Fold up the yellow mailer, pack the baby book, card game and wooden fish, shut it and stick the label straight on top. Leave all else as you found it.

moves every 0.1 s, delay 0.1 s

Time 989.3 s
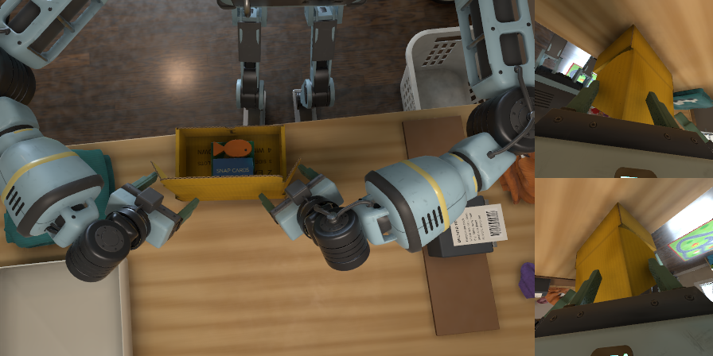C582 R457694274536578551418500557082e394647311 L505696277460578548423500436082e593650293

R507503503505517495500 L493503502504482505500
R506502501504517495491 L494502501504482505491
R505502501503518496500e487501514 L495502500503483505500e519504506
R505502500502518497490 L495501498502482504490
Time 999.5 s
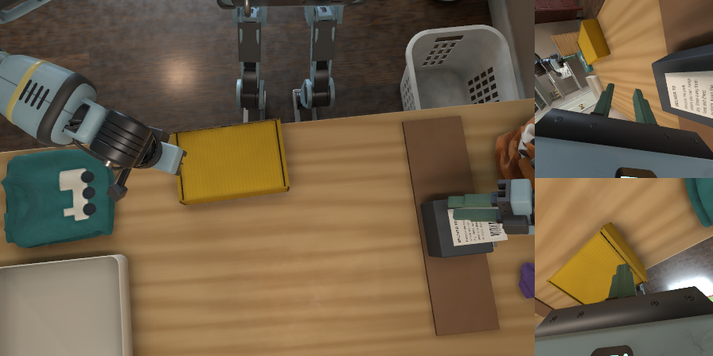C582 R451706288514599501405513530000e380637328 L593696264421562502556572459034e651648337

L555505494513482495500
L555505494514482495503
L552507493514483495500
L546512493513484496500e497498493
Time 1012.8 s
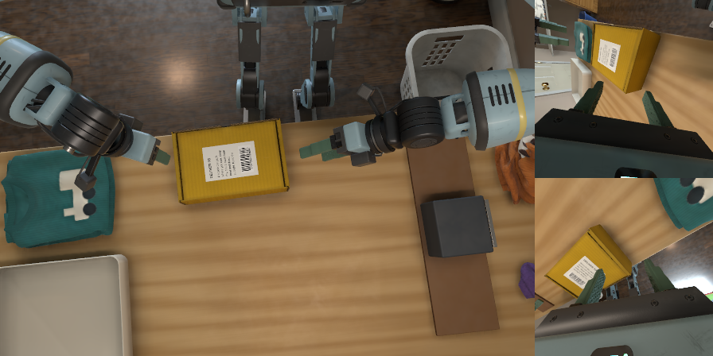C582 R437697291514599501405513530069e372637343 L522702292424564489564577509070e633635313

hold
hold
hold
hold
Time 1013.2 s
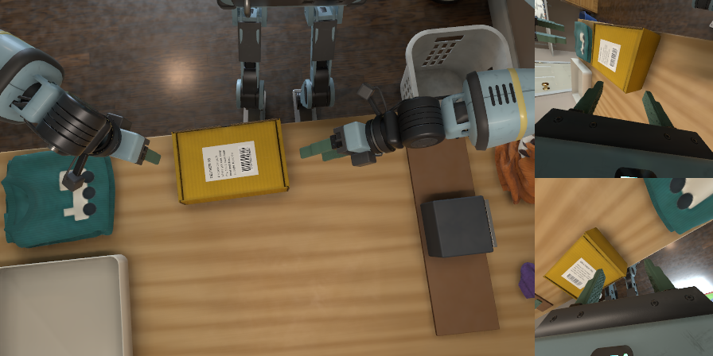C582 R437697291514599502405513530069e372637343 L522702292424564489563577509070e633635313

R500500500
hold
hold
hold
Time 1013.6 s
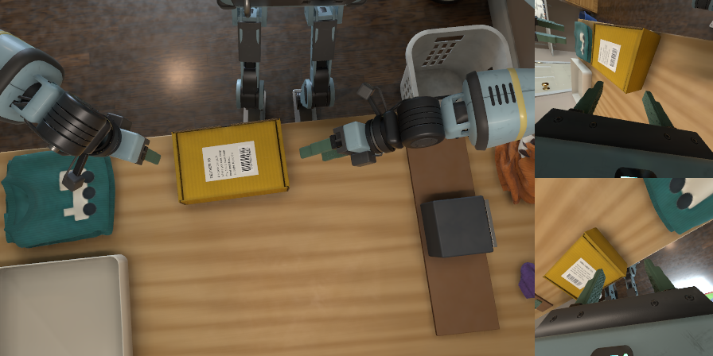C582 R437697291514599502405513530069e372637343 L522702292424564489564577509070e633635313

hold
hold
hold
hold
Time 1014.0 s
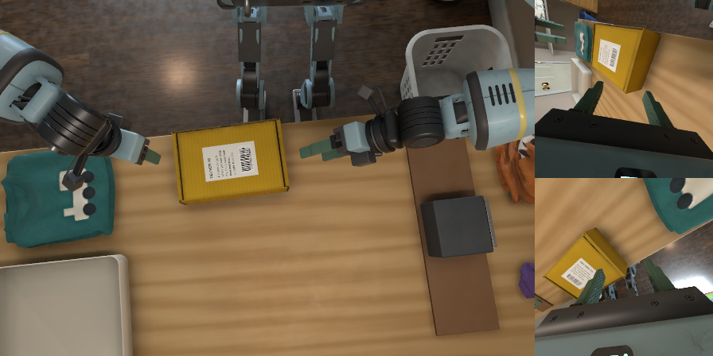C582 R437697291514599502405513530069e372637343 L522702292424564489564577509070e633635313

done
